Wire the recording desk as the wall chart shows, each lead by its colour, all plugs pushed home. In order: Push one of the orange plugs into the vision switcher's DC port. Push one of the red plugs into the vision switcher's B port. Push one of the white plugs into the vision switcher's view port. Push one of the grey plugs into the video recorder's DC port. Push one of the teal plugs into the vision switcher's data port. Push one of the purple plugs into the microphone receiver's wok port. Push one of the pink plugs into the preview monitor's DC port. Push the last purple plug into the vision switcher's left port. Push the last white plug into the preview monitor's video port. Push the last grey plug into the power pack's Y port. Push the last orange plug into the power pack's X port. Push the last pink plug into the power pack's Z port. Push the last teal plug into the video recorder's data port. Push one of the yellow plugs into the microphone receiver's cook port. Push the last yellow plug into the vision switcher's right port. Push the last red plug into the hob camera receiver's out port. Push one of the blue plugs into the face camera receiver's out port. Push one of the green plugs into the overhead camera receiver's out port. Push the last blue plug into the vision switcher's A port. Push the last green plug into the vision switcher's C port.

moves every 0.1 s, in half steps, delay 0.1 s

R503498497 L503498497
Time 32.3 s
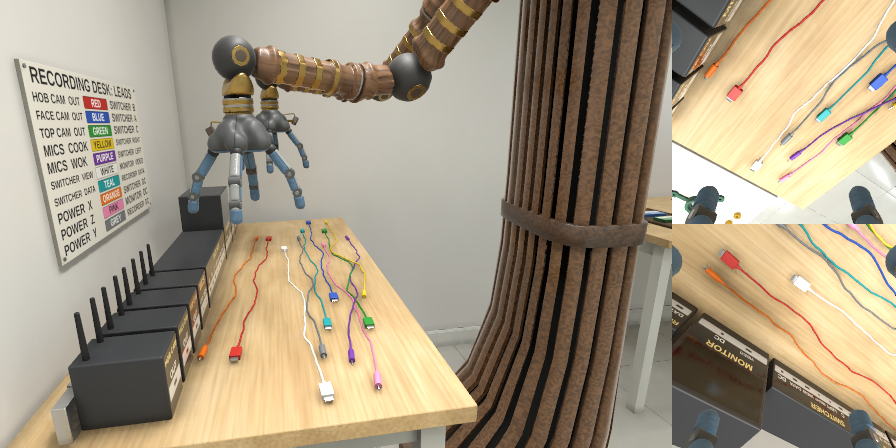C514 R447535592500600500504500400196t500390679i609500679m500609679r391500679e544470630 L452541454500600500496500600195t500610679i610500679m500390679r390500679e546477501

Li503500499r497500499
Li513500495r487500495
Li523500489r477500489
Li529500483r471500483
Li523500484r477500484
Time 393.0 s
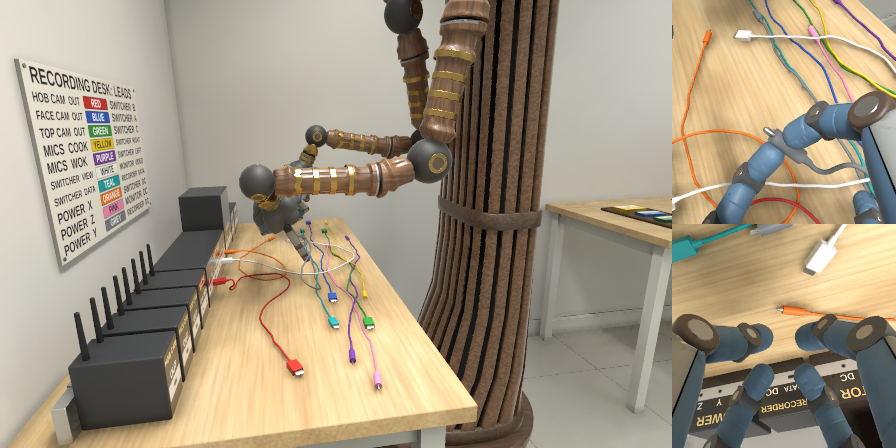C514 R453578621458591494430464439033t500474679i526500679m500526679r474500679e585522639 L464574532512553584585451518007t500513663i615500677m500486663r384500676e556526494

L499510508518482474500
L499508510520482477500
L499508510520482475500
L499508508518482474500
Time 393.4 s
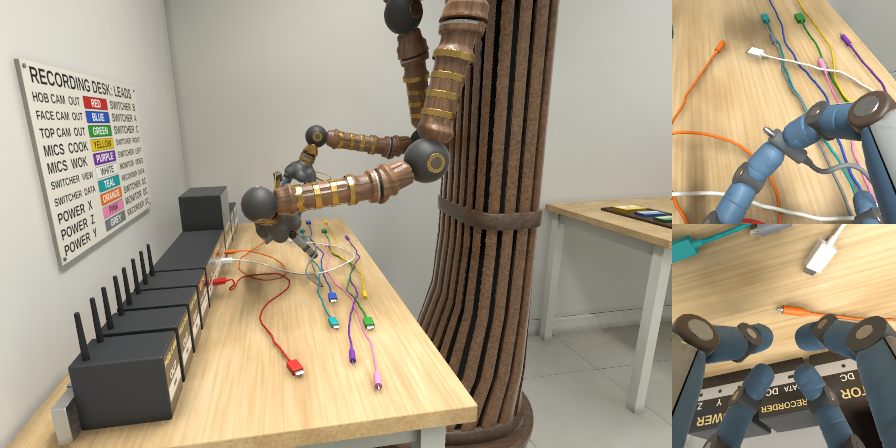C514 R453578621458591494430464439033t500474679i526500679m500526679r474500679e585522639 L463575534510540591573435520007t500513663i615500677m500486663r384500677e555526494

L499506508518482474500
L501506508518482472500
L501504508516484472500
L501502506516484472500
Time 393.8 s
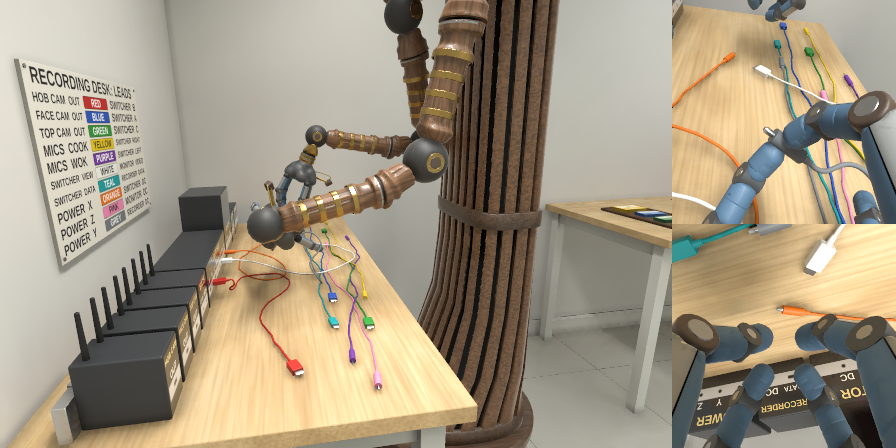C514 R453578621458591494430464439033t500474679i526500679m500526679r474500679e585522639 L462576537504524597552417518007t500513663i615500677m500486663r384500677e555526493

L501500504518484472500
L504500503516486472500
R502498500502500502500t500501500i499500500r501500500 L504496501516486472500
R497502504507498505500m500499500 L504492499517486470500
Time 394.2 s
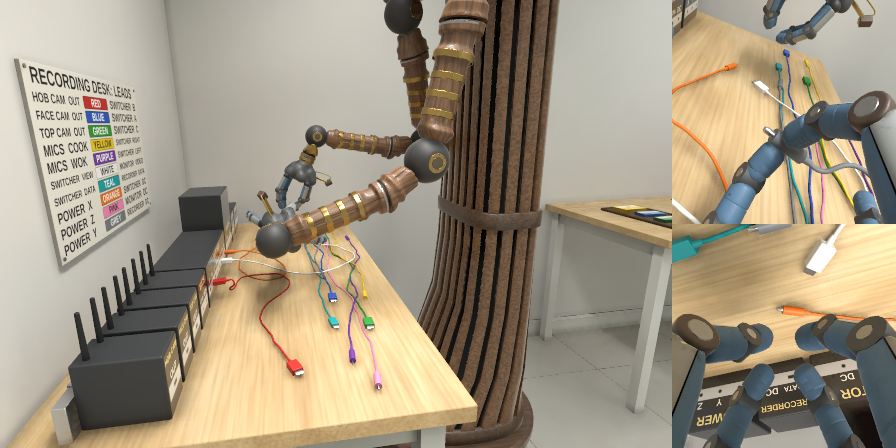C514 R453578621458591494430464439033t500474679i526500679m500526679r474500679e585522639 L462576537498513599534407513007t500513663i615500677m500486663r384500677e555526493

R493506509517496507500 L505490495517488470500
R488508512525494512500 L507488493517490470500
R486506512530492515500e504496517 L509486491517490470500
R486502510532490517500 L511480492515490468500
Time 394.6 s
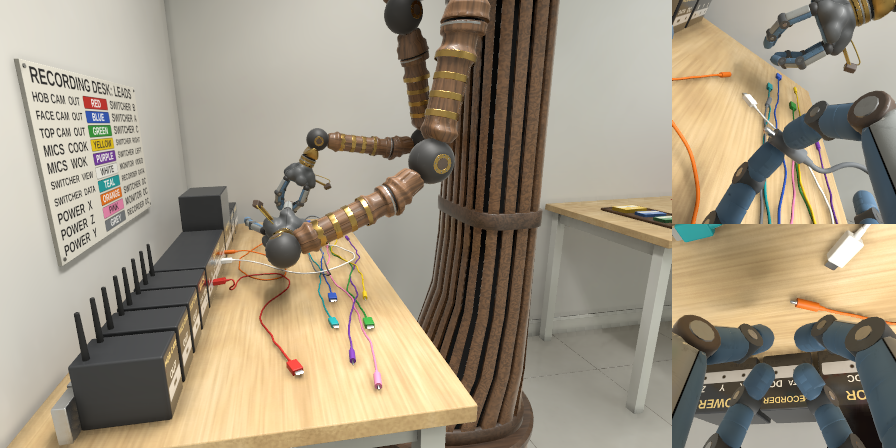C514 R450579624452588505434468432031t500475679i525500679m500525679r475500679e586522640 L462573536491502600510401503007t500513663i615500677m500486663r384500677e558526493

R485496504532488519500 L511478492515492470500
R484492500532486519500 L511482494514496476500
R484490496530486519500 L509486495510498485500
R483486489528484518500 L505492497507498493500
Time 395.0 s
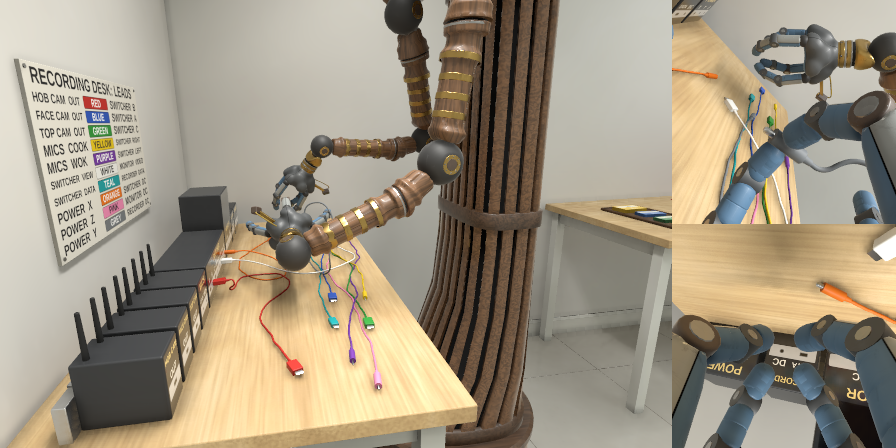C514 R446578625439577520447479418031t500475679i525500679m500525679r475500679e587521644 L464569535485494599488401492007t500513663i615500677m500486663r384500677e564527493

R484484484527482520500
R487482478527480520500
R490480472525480520500
R491478466524478518500
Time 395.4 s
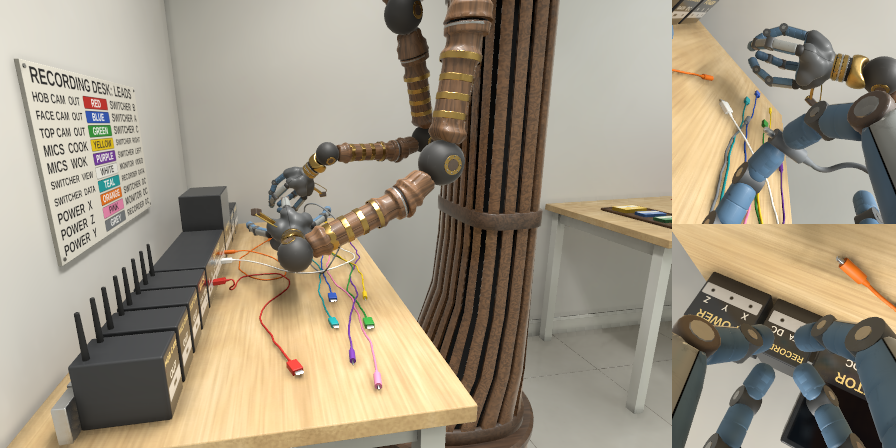C514 R442574621426562525462491408031t500475679i525500679m500525679r475500679e588520646 L464569535485493599487401491007t500513663i615500677m500486663r384500677e564527493

R493478465524476518500
R496478459523476520500
R499478455521476519500
R501478450520474517500
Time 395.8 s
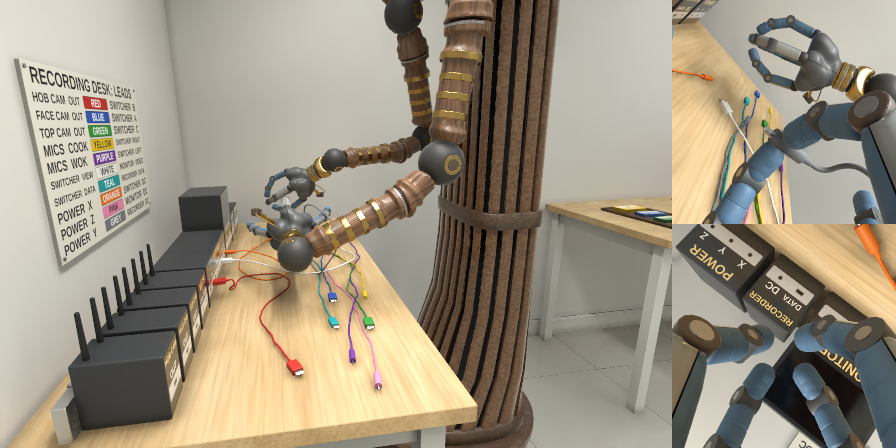C514 R440569612414548520479503402031t500475679i525500679m500525679r475500679e589519649 L464569535485493599488401491007t500513663i615500677m500486663r384500677e564527493

R504480446520474517500e497494520
R509482443520474517500
R513482439520472517500
R517482438520472517500
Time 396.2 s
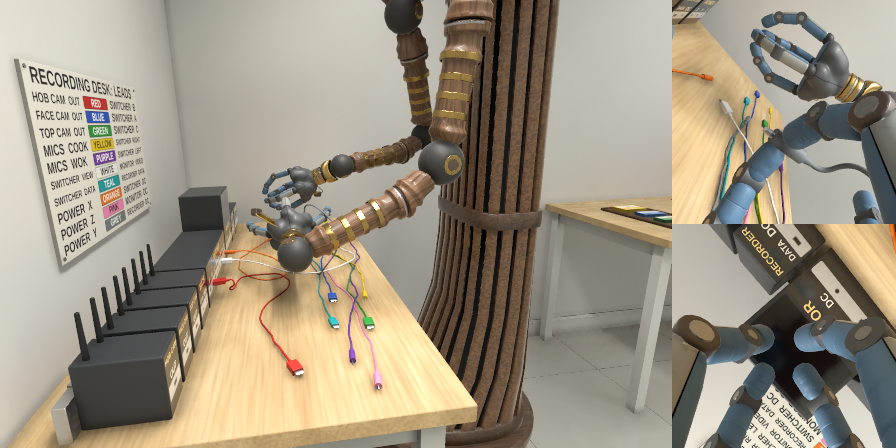C514 R440565601407536510495516401031t500475679i525500679m500525679r475500679e589518652 L464569535485493599488401491007t500513663i615500677m500486663r384500677e564527493

R522486435518470515500
R524488433518470515500
R528490431518470515500
R534492432518470515500e491494523
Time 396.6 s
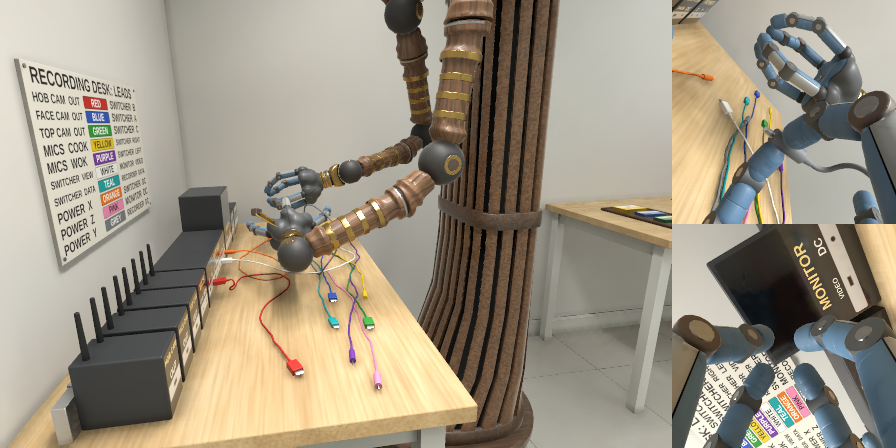C514 R445562585404525494514530406031t500475679i525500679m500525679r475500679e589517655 L464569535485493599488401491007t500513663i615500677m500486663r384500677e564527493

R538494433516470515500e486492526
R543498432516468513500
R547502432516468513500
R552504433516468513500
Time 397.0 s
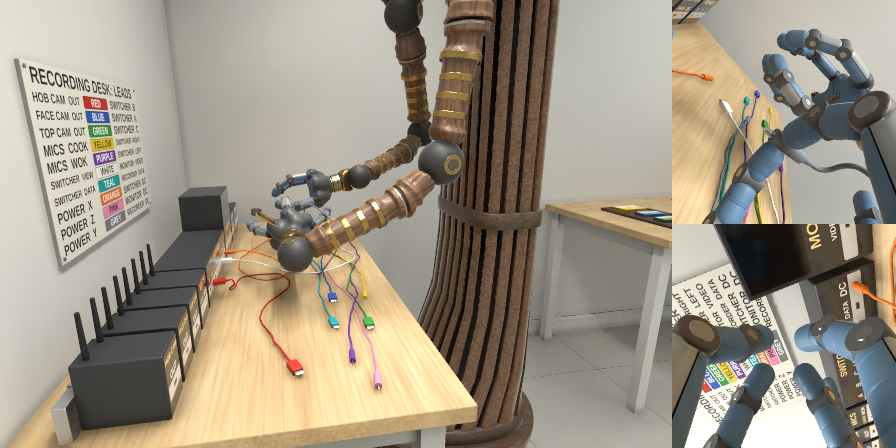C514 R453561570405518474531545416031t500475679i525500679m500525679r475500679e587515660 L464569535485493599488401491007t500513663i615500677m500486663r384500677e564527493

R556504434516468513500 L502498500
R558508436517468511500
R562512438517468511500
R567514441517468511500
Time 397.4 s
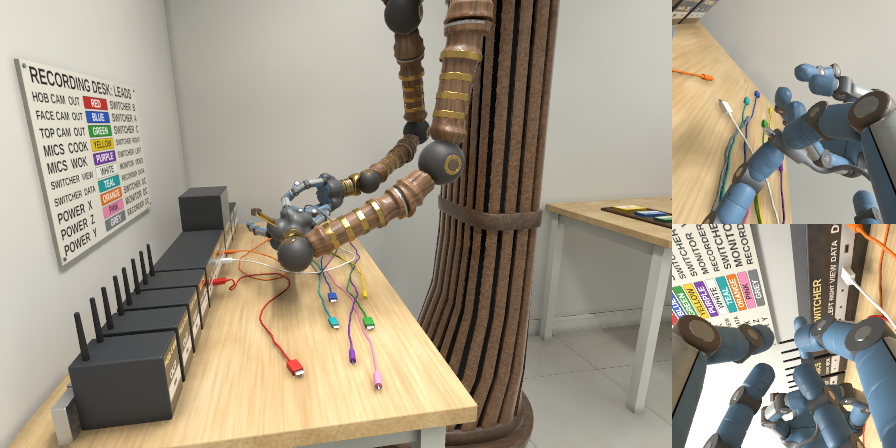C514 R467563553413515453546559434031t500475679i525500679m500525679r475500679e582513666 L464569535485493599488401491007t500513663i615500677m500486663r384500677e564527493

R569514446517468511500
R557512460513474508500
R540510474509482505500
R520506487
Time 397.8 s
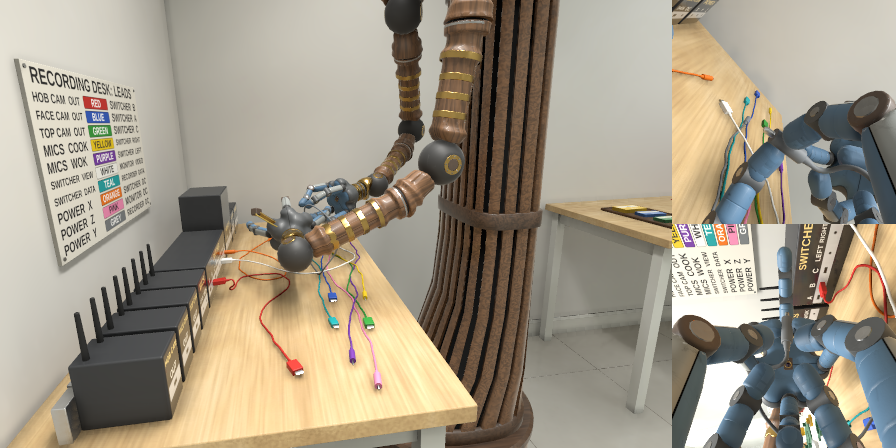C514 R479566544422515439553568449031t500475679i525500679m500525679r475500679e579512670 L464569535485493599488401491007t500513663i615500677m500486663r384500677e564527493

hold
hold
hold
hold
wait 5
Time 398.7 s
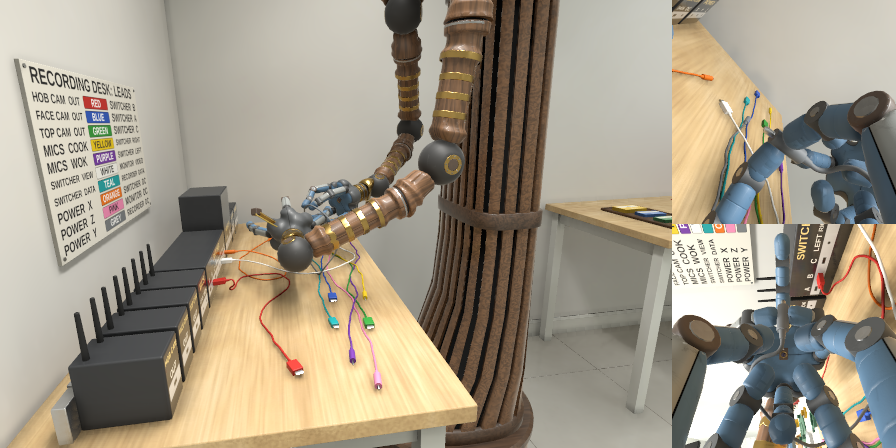C514 R480566543423515438553569451031t500475679i525500679m500525679r475500679e578512670 L464569535485493599488401491007t500513663i615500677m500486663r384500677e564527493

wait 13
Lt500494496m499511492
hold
hold
hold
R491500491502502500500
R480500483
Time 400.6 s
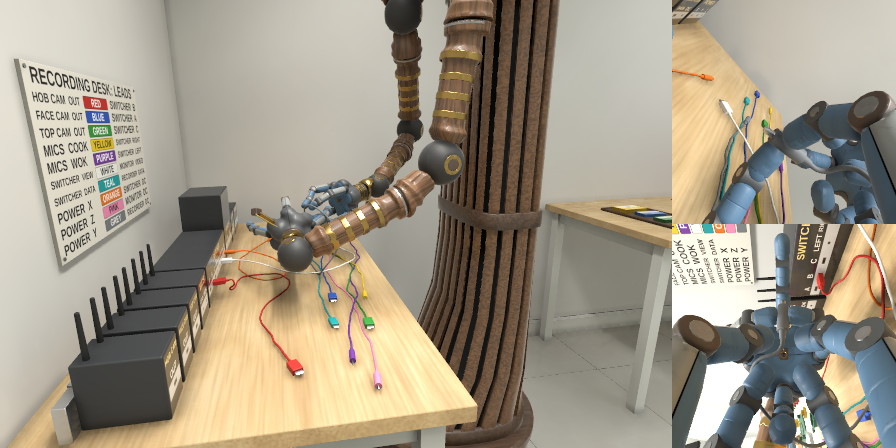C514 R480566543423515438553569451031t500475679i525500679m500525679r475500679e578512670 L464569535485493599488401491007t500513663i615500677m500486663r384500677e564527493

R471500476502504498500
R467500475502506498500
R471502477
R477504480
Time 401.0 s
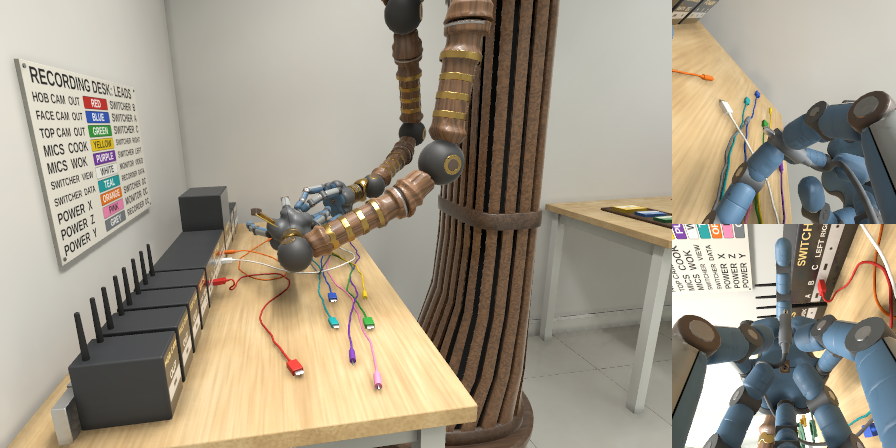C514 R474566538421517441552569450031t500475679i525500679m500525679r474500679e579516663 L464569535485493599488401491007t500513663i615500677m501486663r384500677e564527493

R476504484
R478504487
R487504490r500498500
hold
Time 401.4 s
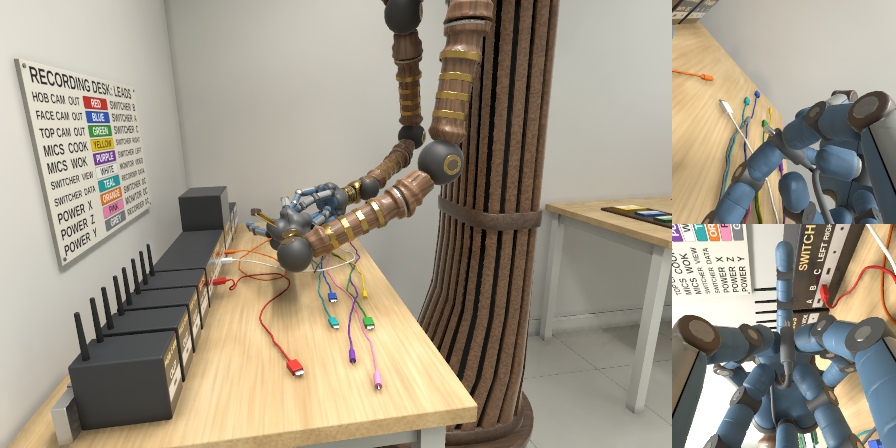C514 R469567535421517441552569450031t500475679i526500679m500525679r474500679e577518658 L464569535485492599488401491007t500512663i615500677m501486663r384500677e564527493

hold
Rt500503500i497501500m500498500r503501500
Rt500505500i495501500m500496500r505501500
Rt500505500i494501500m500495500
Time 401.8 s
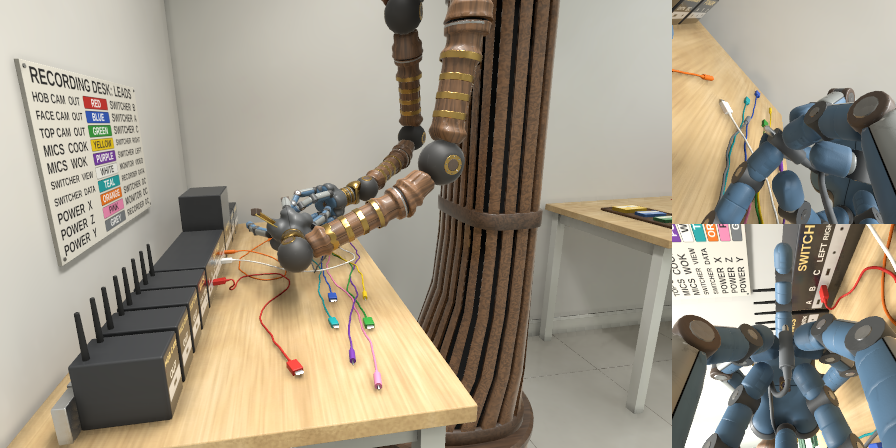C514 R468568534421517441552569450030t500475679i525499679m500525679r475499679e577518657 L464569534485493599488401491006t500512662i615500677m501486663r384500677e564527493

Rt500506499i493500499m500495500r505501500
Rt500507499i492500499m500495500r506501500
Rt500507499i492500498m500495500r506500499
Rt500508499i491500498m500495500r508500499
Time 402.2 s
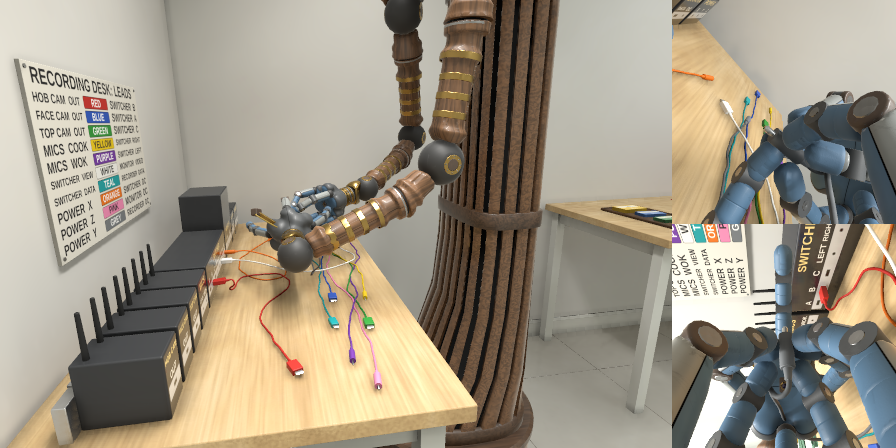C514 R468568534421517441552569450020t500479680i523500681m500519679r479500680e577518657 L464569534485493599488401491006t500512662i615500677m501487663r384500677e564527493

Rt500509498i490500497m500499499r508500498
Rt500510498i490500498m500500499r509500498
Rt500511497i489500497r510499498
Rt500512497i488500497r511498497
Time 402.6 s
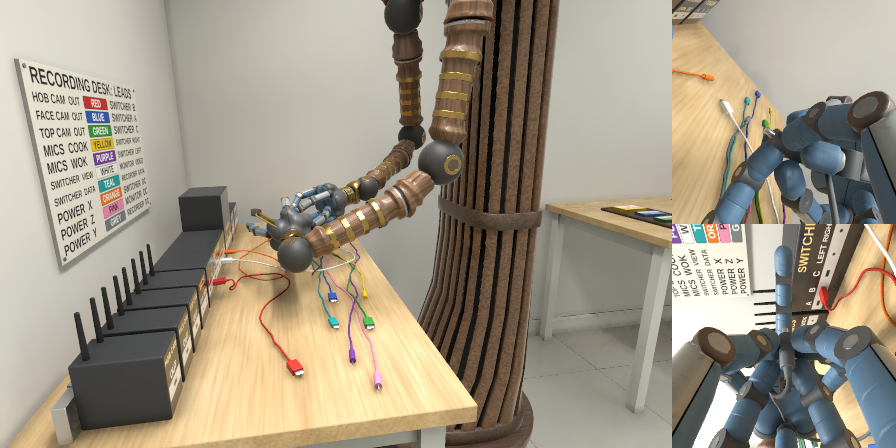C514 R468568535421517441552569450018t500482682i521500682m500520680r481502682e577518657 L464569534484493599488401491005t500512662i615500677m501487662r384500677e564527493

Rt500512497i487499496r512498497
Rt500513496i486499496r514498498
R501500494t500515497i484499498r515497498
Ri483499497r516497496
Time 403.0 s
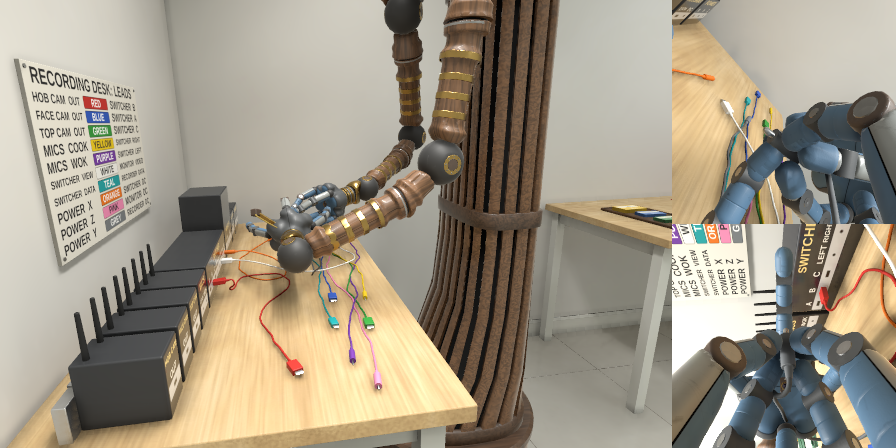C514 R468567535421517441552569450016t500485684i518499684m500521680r483504685e577518658 L464569534484493598488401491005t500511661i615500677m501486662r384500677e563527493

Rt500514495i485501495m500495498
Rt500517492i482501490m500489495r521496491
Rt500520490i476502487m500483492r526496488
Rt500523489i472502485m500480490r529496486
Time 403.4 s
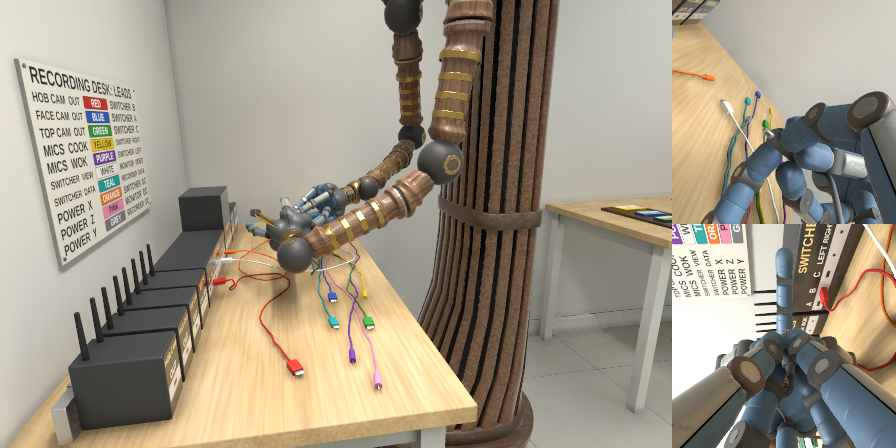C514 R468567535421517441552569450014t500488685i515498685m500521680r486504685e577518658 L464569534484492598488401490005t500511661i615500677m502486662r384500677e563527493

hold
Ri473502485
Rr528495486
hold
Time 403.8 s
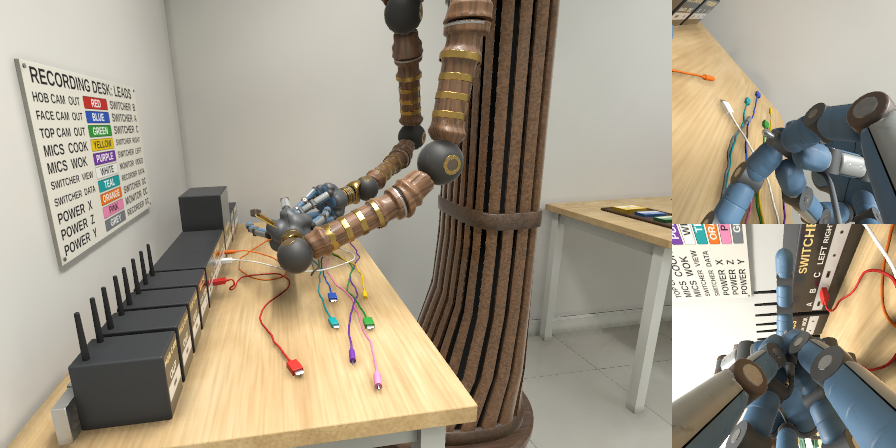C514 R468567535421517442552569450010t500491683i513498684m501520680r487506684e577518658 L464569533484492598488401490006t500511660i615500677m501486663r384500677e563527493

Ri474502486r528496486
Rt500513494i480502489m499485492r521496490
Rt500501496i499502496m499493495r506496495
Rt500497494i505502494m499499498r494496495
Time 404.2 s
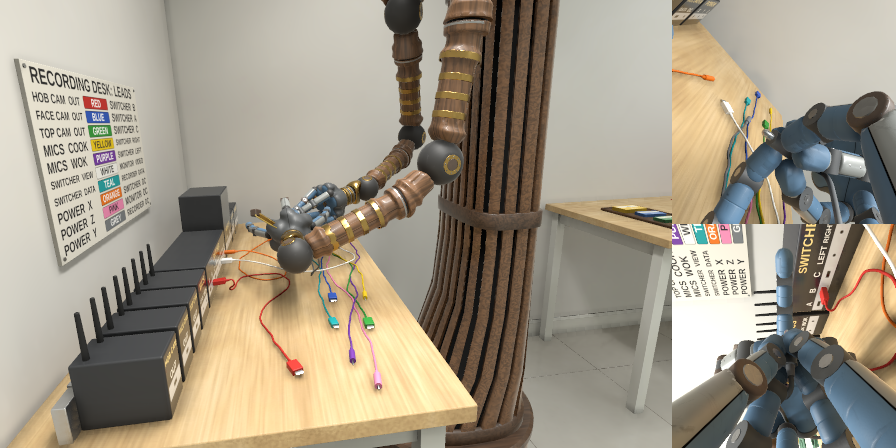C514 R468567535421517441552569450011t500490684i514497685m501520680r487505684e577518658 L464569533484492598488401490006t500511660i615500677m501485663r384500677e563527493

Rt500490496i510503497m499500499r493495494
Rt500490495i507504495r490495494
Rt500492497i505505497r493495495 L503498507498500500500
Rt500495498i502504497r494496497
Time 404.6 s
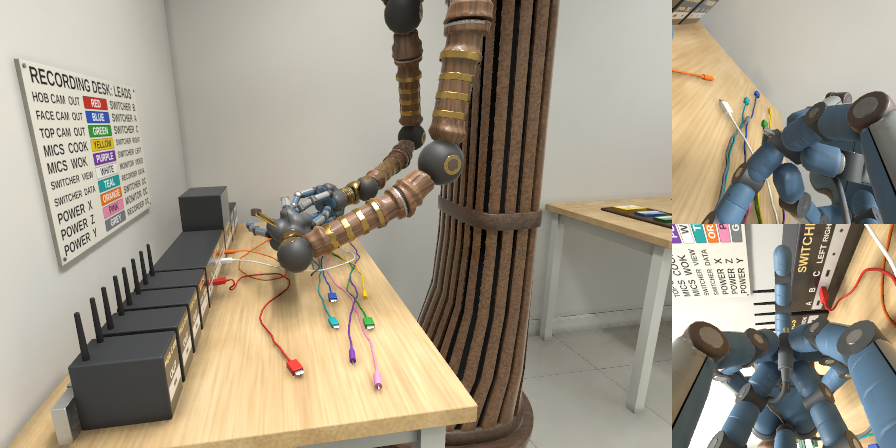C514 R468568534421517441552569450022t500479678i522498679m500520679r479501678e577518657 L464569534485493599487401491006t500512662i615500677m500486663r384500677e564527493

Ri500505498r497497498
Rt500502501i498505499r499498500
Rt500504502i497505500r503501503
Ri496504500r504502503
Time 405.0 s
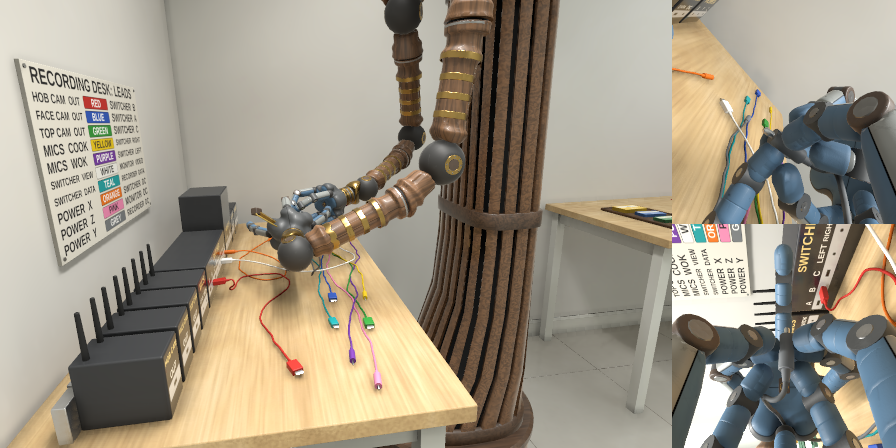C514 R468568534421517441552569450024t500477678i524499677m500520679r475498676e577519657 L464569534485493599487401491006t500512662i615500677m500486663r384500677e564527493

Ri495504500r505502502
Rt500502500i494503500r504501501
Ri494502499r504500500
Rt500502499i494502499
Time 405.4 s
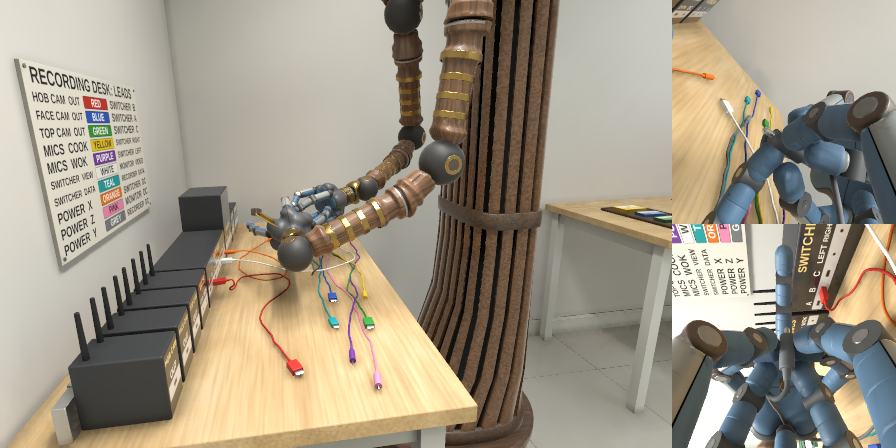C514 R468568534421517441552569450022t500479680i523501680m500520679r478500680e577518657 L464569534485493599487401491006t500512662i615500677m501486663r384500677e564527493

Ri493502498r504500499
R501500492t500502499r504500498
R499500490t500505499i493501498m500498500r507500498
R501500490t500506500i492500499m500495500r509500499
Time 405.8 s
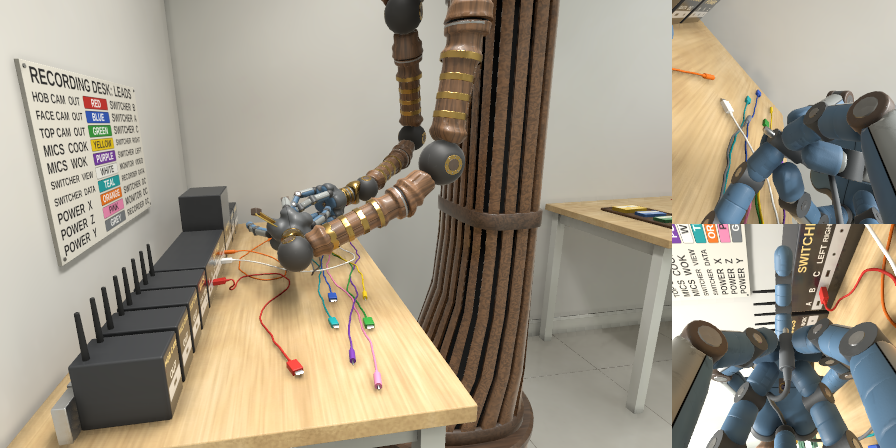C514 R468568534421517441552569450022t500479679i522501680m500520679r479501680e577519657 L464569534484493599487401491006t500512662i615500677m501487662r384500677e564527493

Rm500495500r508499499
Rt500508499i490500498m500494500r509499498
Rt500510498i489500497m500499499r511499497
Rt500511498i488500497r512499497
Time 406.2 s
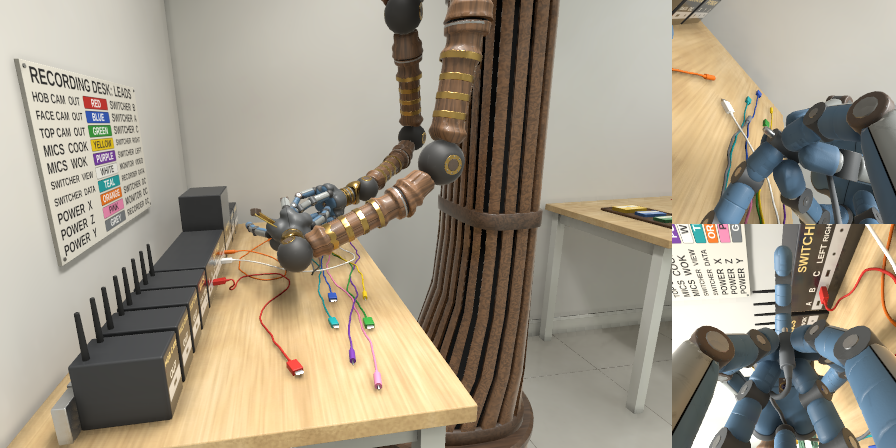C514 R468568534421517442552569450017t500481682i521500682m500518681r482501682e577519657 L464569534484493599487401491005t500511661i615500677m502487662r384500677e564527493

Rt500512497i487500496r513499496
Rt500513496i486500496r515498498 L505498509
Rt500514497i485500497r516497497
Rt500515496i483499497
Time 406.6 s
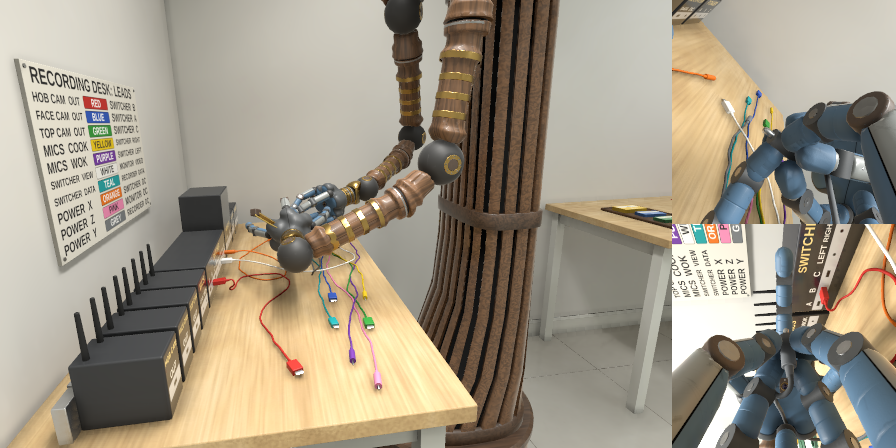C514 R468568534421517442552569450017t500484684i520501684m500520680r484503686e577519657 L464569533484493598487401491005t500511661i615500677m502486662r384500677e564527493

Ri482500495
Rt500515493i483501491m500491496r518496493
Rt500518490i478501487m500485493r524496489
Rt500522488i473501484m501480490r530496485
